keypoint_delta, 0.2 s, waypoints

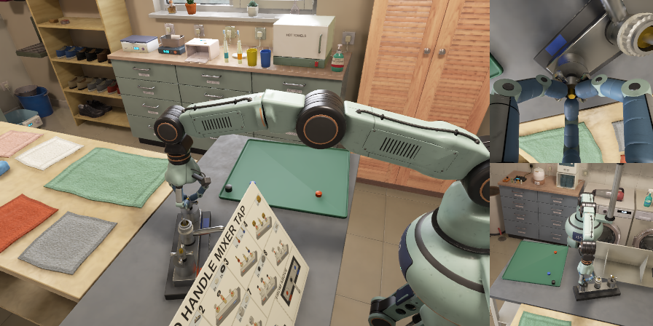R -193 623 683, -1 100 -1, -93 -1 -37, 12, tips 0 -14 131, 12 7 131, -12 7 131. Base. Camera 738, -3 59 81, 100 5 0

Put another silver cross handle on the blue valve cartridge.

R499504500525500509479500491t500487504i512508504m488507504
